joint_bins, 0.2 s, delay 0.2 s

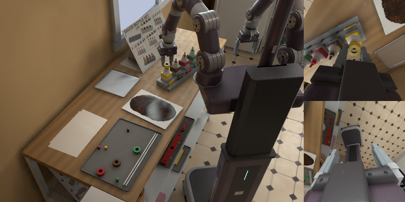R joints -18 11 14 126 0 29 18, 335 -101 262, 0 0 -100, 0 -100 0, 94. L joints 20 24 36 93 -1 26 167, 410 317 162, 0 1 -100, -9 100 1, 37. Torso joints 878. Base. Camera -969 575 1165, 73 -9 -68, -12 -99 0

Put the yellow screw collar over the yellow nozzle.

128 128 128 128 128 128 128 255 128 131 129 127 129 125 127 74 128 128 128 128
